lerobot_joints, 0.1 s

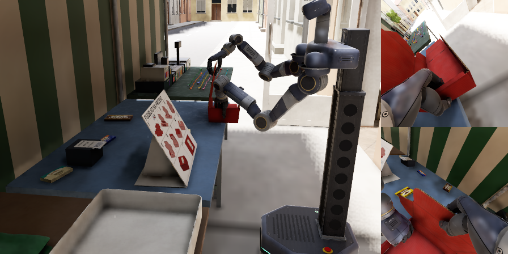R joints 52 79 -47 88 77 -86 15, 558 -242 1056, 4 26 -96, 96 25 11, 0, tips 16 41 124, 22 54 125, 5 52 124, -12 49 122, -28 50 109. L joints -29 48 0 68 30 -93 -49, 486 -133 839, 0 0 -100, -8 100 0, 5, tips 17 -31 122, 22 -50 125, 4 -52 124, -12 -62 121, -28 -83 109. Torso joints 491. Base. Camera 319 1761 1398, 18 -93 -31, -98 -18 -1
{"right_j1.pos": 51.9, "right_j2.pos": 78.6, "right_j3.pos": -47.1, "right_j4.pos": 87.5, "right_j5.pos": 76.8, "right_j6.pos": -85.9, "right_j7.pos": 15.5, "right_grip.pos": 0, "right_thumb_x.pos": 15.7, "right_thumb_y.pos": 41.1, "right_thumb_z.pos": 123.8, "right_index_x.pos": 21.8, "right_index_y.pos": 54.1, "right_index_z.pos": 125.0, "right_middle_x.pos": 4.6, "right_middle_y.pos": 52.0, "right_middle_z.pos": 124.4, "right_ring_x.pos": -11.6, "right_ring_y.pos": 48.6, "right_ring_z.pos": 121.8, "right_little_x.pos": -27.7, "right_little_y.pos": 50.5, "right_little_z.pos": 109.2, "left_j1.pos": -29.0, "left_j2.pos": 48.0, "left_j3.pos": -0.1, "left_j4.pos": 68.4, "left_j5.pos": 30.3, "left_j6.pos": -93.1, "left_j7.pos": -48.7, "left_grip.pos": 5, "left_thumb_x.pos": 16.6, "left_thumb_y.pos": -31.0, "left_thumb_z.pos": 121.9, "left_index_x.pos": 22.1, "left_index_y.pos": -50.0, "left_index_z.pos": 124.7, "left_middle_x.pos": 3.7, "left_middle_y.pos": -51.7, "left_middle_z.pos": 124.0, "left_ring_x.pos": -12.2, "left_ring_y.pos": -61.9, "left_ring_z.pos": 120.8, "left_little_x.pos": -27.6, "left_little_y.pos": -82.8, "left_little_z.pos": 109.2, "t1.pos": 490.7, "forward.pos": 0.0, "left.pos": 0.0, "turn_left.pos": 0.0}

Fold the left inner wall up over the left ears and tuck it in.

{"right_j1.pos": 52.1, "right_j2.pos": 78.1, "right_j3.pos": -47.5, "right_j4.pos": 87.3, "right_j5.pos": 76.5, "right_j6.pos": -86.0, "right_j7.pos": 15.0, "right_grip.pos": 0, "right_thumb_x.pos": 13.3, "right_thumb_y.pos": 69.9, "right_thumb_z.pos": 109.2, "right_index_x.pos": 19.2, "right_index_y.pos": 34.0, "right_index_z.pos": 114.9, "right_middle_x.pos": 4.6, "right_middle_y.pos": 45.7, "right_middle_z.pos": 121.4, "right_ring_x.pos": -10.9, "right_ring_y.pos": 43.4, "right_ring_z.pos": 119.3, "right_little_x.pos": -27.6, "right_little_y.pos": 50.9, "right_little_z.pos": 109.2, "left_j1.pos": -29.0, "left_j2.pos": 48.1, "left_j3.pos": -0.1, "left_j4.pos": 68.2, "left_j5.pos": 30.3, "left_j6.pos": -93.1, "left_j7.pos": -48.7, "left_grip.pos": 1, "left_thumb_x.pos": 17.6, "left_thumb_y.pos": -53.0, "left_thumb_z.pos": 113.9, "left_index_x.pos": 18.8, "left_index_y.pos": -31.4, "left_index_z.pos": 117.6, "left_middle_x.pos": 4.4, "left_middle_y.pos": -41.8, "left_middle_z.pos": 121.9, "left_ring_x.pos": -12.2, "left_ring_y.pos": -60.5, "left_ring_z.pos": 120.8, "left_little_x.pos": -27.6, "left_little_y.pos": -81.4, "left_little_z.pos": 109.2, "t1.pos": 490.3, "forward.pos": 0.0, "left.pos": -0.1, "turn_left.pos": 0.0}
